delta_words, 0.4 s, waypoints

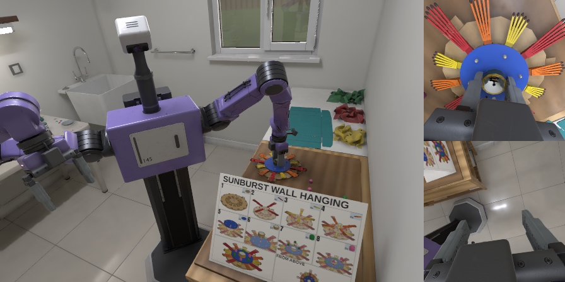R -380 386 449, 26 95 -16, -52 0 -85, 94. L 255 738 977, 0 100 0, -25 0 97, 41. Base. Camera 791, -5 52 85, 100 9 0

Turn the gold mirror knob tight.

R left 1 down 1 L left 1 cw 43 close 10 B500500500
